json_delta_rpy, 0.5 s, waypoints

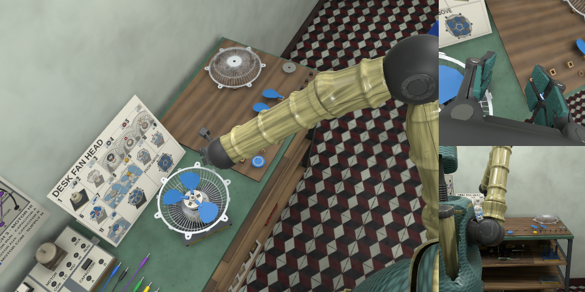R 749 -64 188, 50 -22 -84, -40 -92 0, 58. Base. Camera 247 274 1201, 43 -30 -85, -71 -70 -11

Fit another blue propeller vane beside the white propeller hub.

{"arm": {"position": {"x": 26.8, "y": -182.5, "z": -47.6}, "rotation": {"roll": 0.4, "pitch": 1.8, "yaw": 20.6}}}
